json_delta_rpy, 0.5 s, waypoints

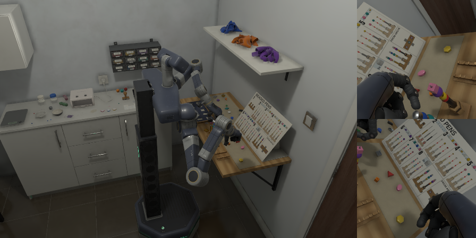R 320 -291 1066, 0 0 -100, 87 49 0, 13, tips 17 27 106, 18 66 108, 6 43 74, -10 40 66, -21 39 59. L 345 -17 1016, 0 0 -100, -77 64 0, 4, tips 12 -34 105, 23 -62 108, 7 -44 73, -10 -41 65, -22 -39 59. Base. Camera -297 -1358 2062, 23 79 -57, 96 -28 0

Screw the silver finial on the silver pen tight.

{"right": {"position": {"x": 0.0, "y": -0.1, "z": 0.0}, "index": {"index_x": 0.0, "index_y": -0.1, "index_z": -0.1}, "middle": {"middle_x": 0.0, "middle_y": 0.4, "middle_z": -0.5}, "ring": {"ring_x": -0.1, "ring_y": 0.0, "ring_z": 0.1}, "little": {"little_x": 0.2, "little_y": 0.0, "little_z": 0.0}}, "left": {"position": {"x": -0.2, "y": -0.3, "z": 0.2}, "grip": 0.00, "thumb": {"thumb_x": 6.0, "thumb_y": -5.4, "thumb_z": -1.0}, "index": {"index_x": -3.9, "index_y": 8.0, "index_z": -1.5}, "middle": {"middle_x": 0.0, "middle_y": 0.0, "middle_z": 0.1}, "ring": {"ring_x": 0.0, "ring_y": 0.0, "ring_z": 0.1}, "little": {"little_x": 0.2, "little_y": 0.0, "little_z": 0.0}}}
